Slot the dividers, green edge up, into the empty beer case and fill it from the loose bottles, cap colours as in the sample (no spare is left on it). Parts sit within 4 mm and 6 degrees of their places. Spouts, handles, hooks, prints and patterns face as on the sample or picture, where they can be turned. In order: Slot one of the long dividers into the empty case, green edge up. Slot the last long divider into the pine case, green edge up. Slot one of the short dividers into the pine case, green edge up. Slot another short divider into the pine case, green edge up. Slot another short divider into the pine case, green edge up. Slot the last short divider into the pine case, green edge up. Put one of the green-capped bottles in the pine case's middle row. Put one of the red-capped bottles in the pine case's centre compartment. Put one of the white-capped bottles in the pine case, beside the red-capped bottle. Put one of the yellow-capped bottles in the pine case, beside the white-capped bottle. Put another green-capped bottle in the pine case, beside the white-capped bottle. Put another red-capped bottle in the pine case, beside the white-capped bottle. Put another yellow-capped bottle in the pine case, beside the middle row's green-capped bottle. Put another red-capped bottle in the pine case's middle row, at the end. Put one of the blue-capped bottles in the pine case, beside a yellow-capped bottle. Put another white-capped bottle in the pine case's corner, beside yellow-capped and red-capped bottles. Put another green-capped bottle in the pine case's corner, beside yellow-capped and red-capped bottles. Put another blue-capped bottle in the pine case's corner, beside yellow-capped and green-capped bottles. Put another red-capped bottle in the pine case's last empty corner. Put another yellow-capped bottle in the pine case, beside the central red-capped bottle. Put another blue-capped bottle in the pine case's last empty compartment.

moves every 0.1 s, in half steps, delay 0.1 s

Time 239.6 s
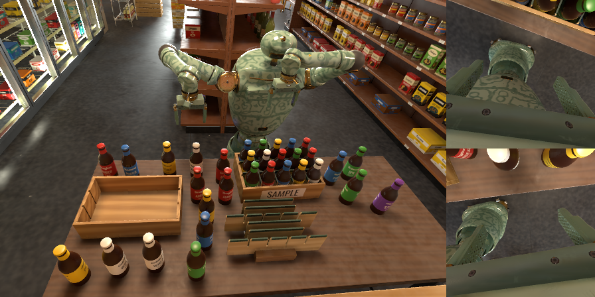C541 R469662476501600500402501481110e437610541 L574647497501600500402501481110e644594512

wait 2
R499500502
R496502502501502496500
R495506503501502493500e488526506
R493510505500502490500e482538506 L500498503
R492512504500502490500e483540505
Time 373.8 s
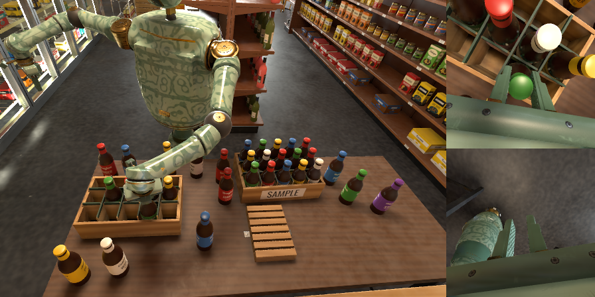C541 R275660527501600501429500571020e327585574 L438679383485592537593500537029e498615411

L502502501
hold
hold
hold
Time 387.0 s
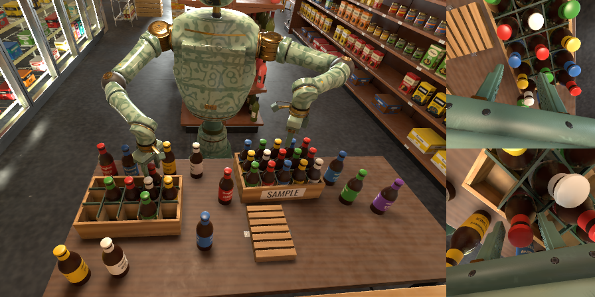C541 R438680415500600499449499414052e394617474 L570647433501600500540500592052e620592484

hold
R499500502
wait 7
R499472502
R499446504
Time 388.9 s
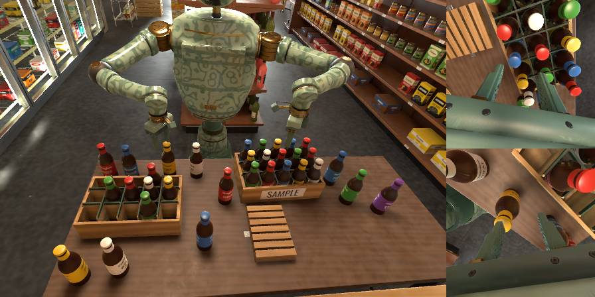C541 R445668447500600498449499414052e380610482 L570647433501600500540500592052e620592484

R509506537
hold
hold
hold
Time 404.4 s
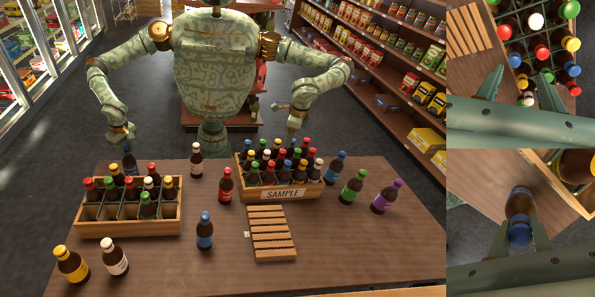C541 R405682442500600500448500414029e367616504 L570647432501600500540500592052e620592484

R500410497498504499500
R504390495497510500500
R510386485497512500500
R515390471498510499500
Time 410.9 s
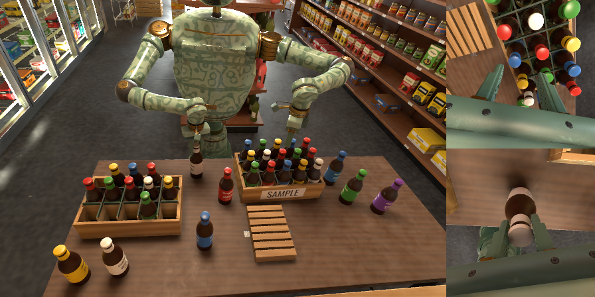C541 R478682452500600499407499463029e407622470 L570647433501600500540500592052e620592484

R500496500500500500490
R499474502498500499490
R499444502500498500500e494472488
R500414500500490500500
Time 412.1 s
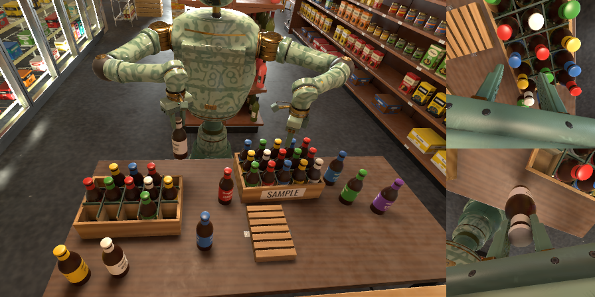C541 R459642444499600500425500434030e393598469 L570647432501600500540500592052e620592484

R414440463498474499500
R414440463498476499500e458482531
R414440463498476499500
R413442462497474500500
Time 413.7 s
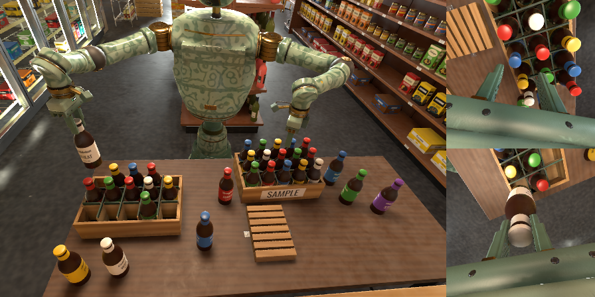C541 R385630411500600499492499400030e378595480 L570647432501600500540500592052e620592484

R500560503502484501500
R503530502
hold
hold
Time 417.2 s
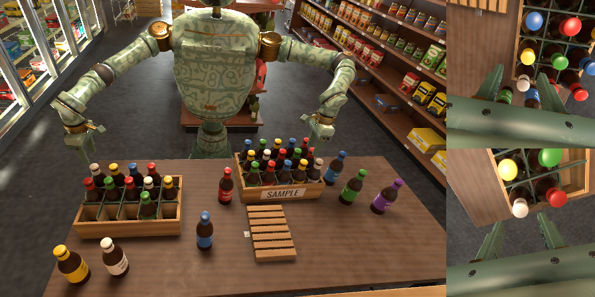C541 R385659411499600500501500400052e380613483 L595654428494599489495511599052e627592500

L561514490493466509500
L564514489494466511500
L564514489494468511500
L563516491495468509500
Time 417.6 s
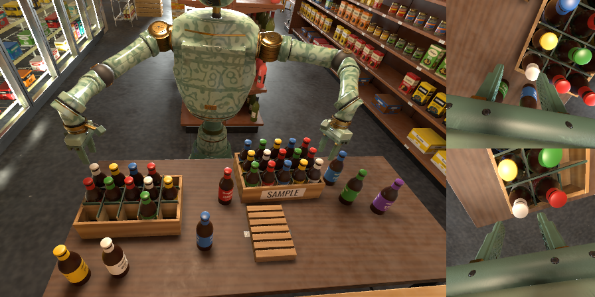C541 R385659411499600500501500400052e380613483 L609658426490598482469514594052e629591505

L563516491495468509500
L564516489496468512500
L564514489495468513500
L563514488496468512500
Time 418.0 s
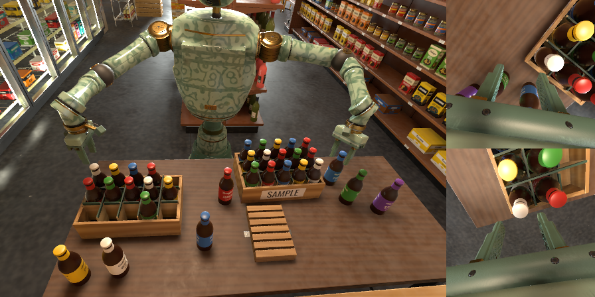C541 R385660411499600500501500400052e380613483 L623661423487596477446513583052e629592507

L561516490496468512500
L561516490496468515500
L564516489496468515500
L564514489497468513500e491508475
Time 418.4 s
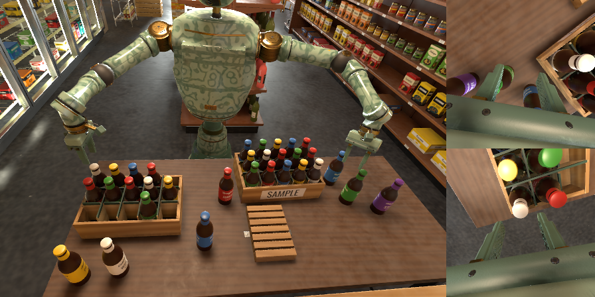C541 R385660411499600500501500400052e380613483 L639665421483594469424507564052e628594503

L556514490497472513500e489506471
L546510493497478510500e491512473
L527506498499486504500
hold
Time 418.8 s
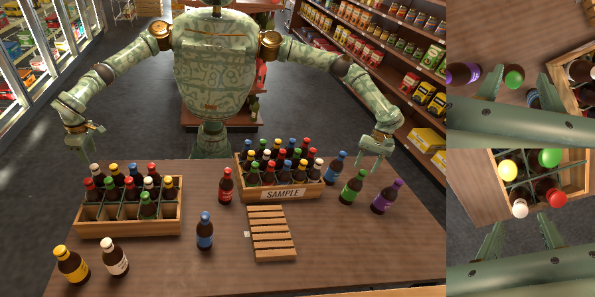C541 R385660411499600500501500400052e380613483 L650668419481592465413501550052e627596499

L500498500
hold
L500502500
L500524500
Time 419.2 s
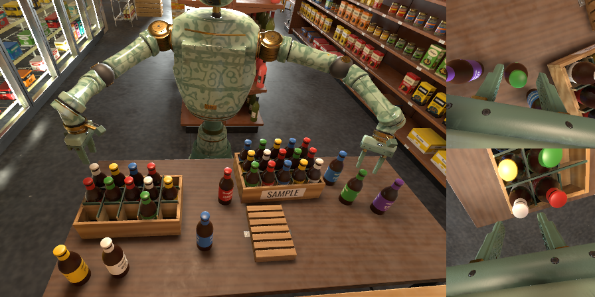C541 R385659411499600500501500400052e380613483 L651668419482592464412501548052e626596498

L500546500
L500556500
L500552500
L500532500500500500500
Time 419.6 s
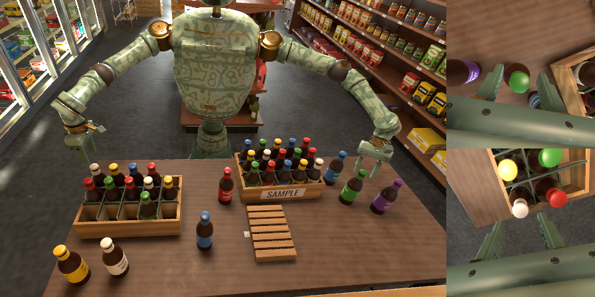C541 R385659411499600500501500400052e380613483 L651677418482592464412501548052e625600495

L499512502500500500460
L500504503500500500460
L502502501500500500460
L500500500500500500490
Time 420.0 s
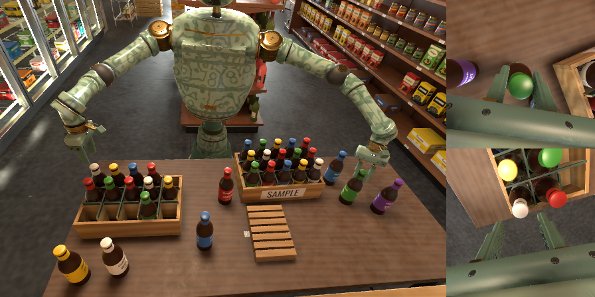C541 R385659411499600500501500400052e380613483 L651681418482592464412501548029e623603493

L500496500500500500490
L500472500500500500490
L500440500
L496406502497506500500
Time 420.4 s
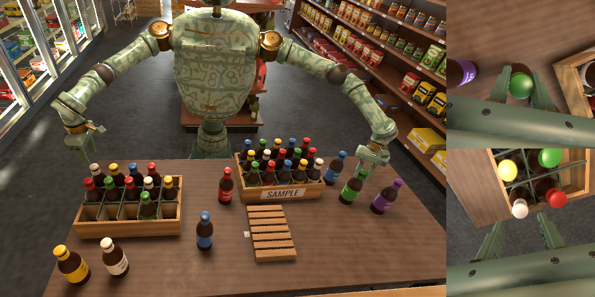C541 R385660410499600500501500400052e380613483 L651680418482592465412501548030e624602494

L492386504497512500500
L482382501497514500500
L466388498497514500500
L446398498497514500500
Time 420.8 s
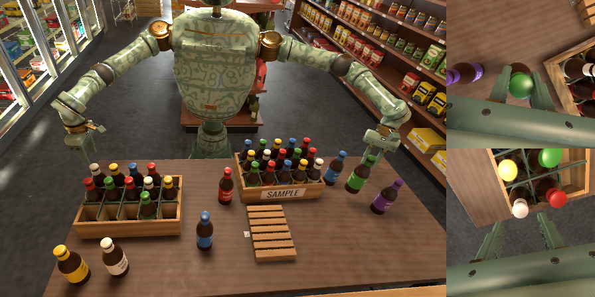C541 R385659411499600500501500400052e380613483 L649658419479592467416501554030e627593500

L432404500499516502500
R499498502 L424408499498516503500
L420412498496514502500
L420414498497514500500
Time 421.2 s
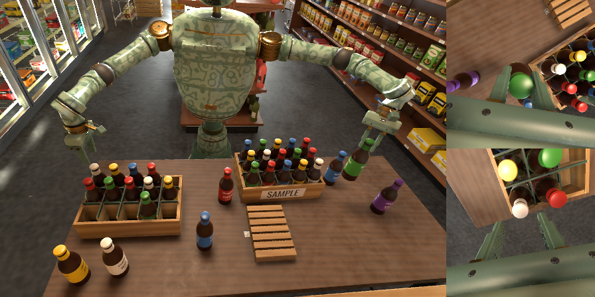C541 R385659411499600500501500400052e380613483 L635638418475592469422500563030e629589505

L417416499499516502500
L407432498499516502500
L397452498497516500500
L389472499497516500500
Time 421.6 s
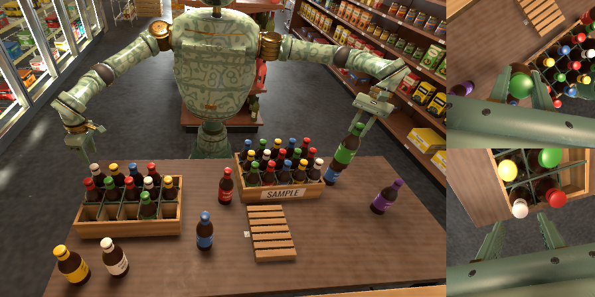C541 R385659410499600500501500400052e380613483 L617622418472592472429500570030e629587504

L383488500499514502500e496496479
L383494500500514503500e495494473
L385496501499516502500
L385496501500516500500
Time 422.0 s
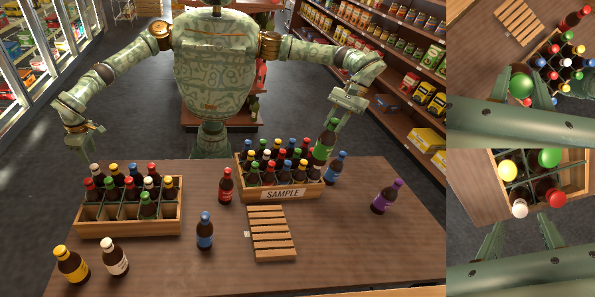C541 R385659410499600500501500400052e381613483 L593619418469592474437500577030e627586500

L385496501502514501500
L386494500500514503500
L386496500499514502500
L386496502500516500500
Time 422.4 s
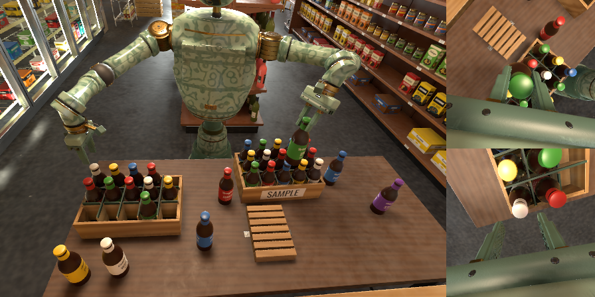C541 R385659410499600500501500400052e380613483 L568619417466592478446500584030e623587489

L386496502500516500500
L388494501500514500500e452492435
L388494501500514500500e445490434
L388494501500514500500e441492436
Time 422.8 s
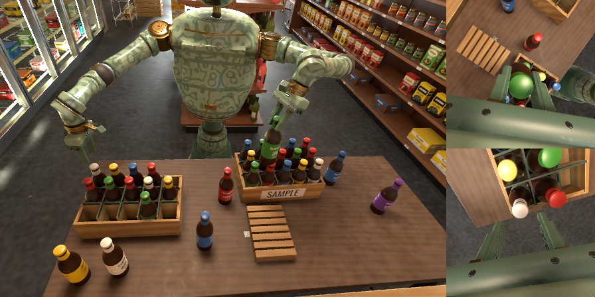C541 R385659410499600500501500400052e380613483 L543619417465592482455501589030e614586475

L389498502499514502500e437496441
L389498499499514502500e430496443
L388500501500514500500e424494445
L389504502500514500500
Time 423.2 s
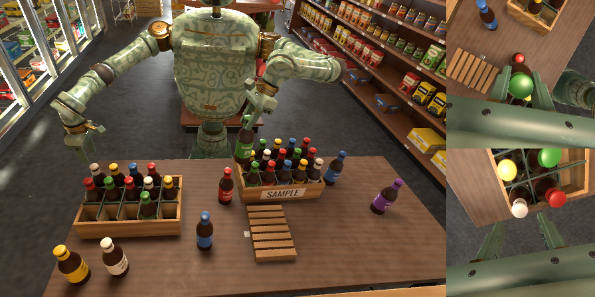C541 R385659410499600500501500400052e380613483 L519619416463592485465501594030e600585462

L390504500500514500500
L390508500500514500500
L390512500500514500500
L390516500500514500500
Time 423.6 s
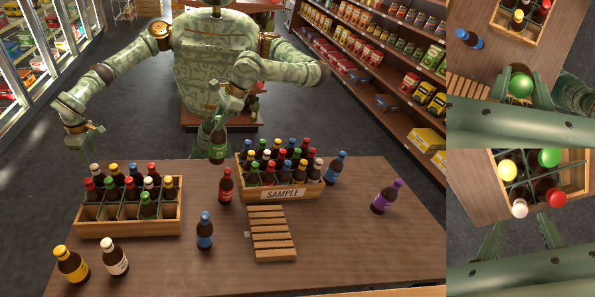C541 R385659410499600500501500400052e380613483 L491622416462592490477501597030e575586449

L392518499500514500500
L393518500500512500500
L395522501500512500500
L400534501499514502500
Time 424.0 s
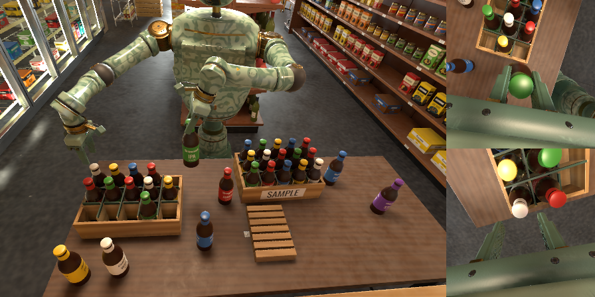C541 R385659410499600500501500400052e380613483 L470626416461592494486501599030e558587446

L413546501499514502500
L447552499500512500500
L480552500500508500500
L500532500500504500500
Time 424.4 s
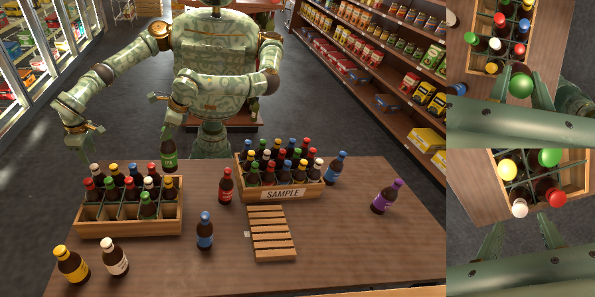C541 R385660410499600500501500400052e380613483 L451636416460592497496502600030e539594448

hold
hold
hold
L503520500
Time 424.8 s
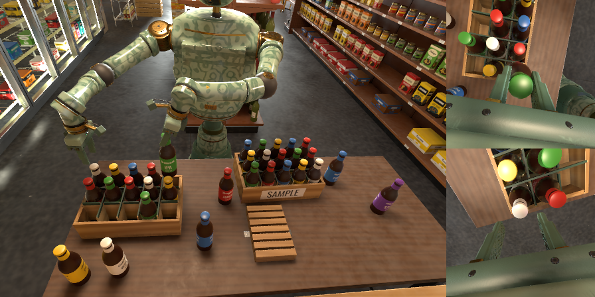C541 R385659410499600500501500400052e380613483 L451641416460592498498501600030e538596448

L503544500500502500500
L502564501501502498500
L500574503500502497500
L502582504500502497500
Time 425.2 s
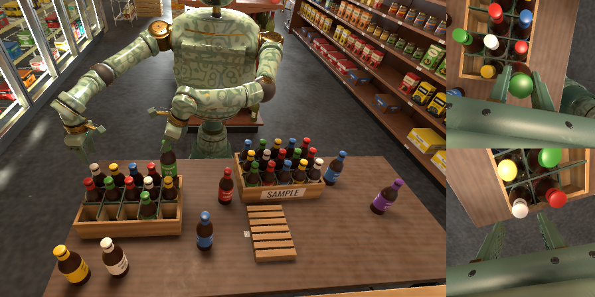C541 R385659410499600500501500400052e380613483 L451650416460592498499501600030e538602449

L502582504
L503580502501502498500
L503576502
L502560501
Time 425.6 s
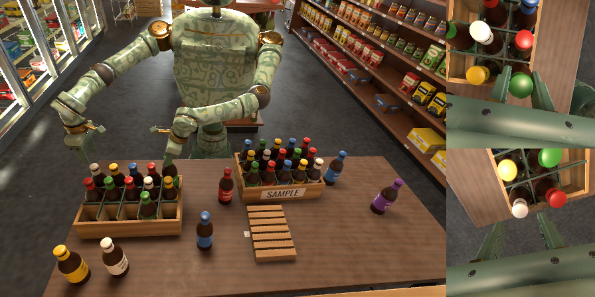C541 R385659410499600500501500400052e380613483 L451669416461592499501502600030e535612452

L500538503
L500518503
L502510501500500500522
L502504501
